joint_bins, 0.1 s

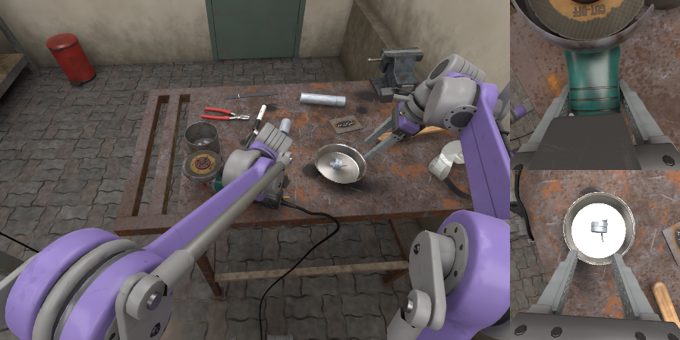R joints 27 17 92 24 85 81, 478 -338 133, 12 32 -94, 94 -35 0, 48. L joints -29 19 114 -28 85 97, 450 22 23, 16 37 -92, 91 -41 0, 61. Torso joints 279. Camera 34 -5 665, 59 -4 -80, -7 -100 0

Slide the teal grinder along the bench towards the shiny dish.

128 128 128 128 128 128 153 128 128 129 128 128 128 163 128
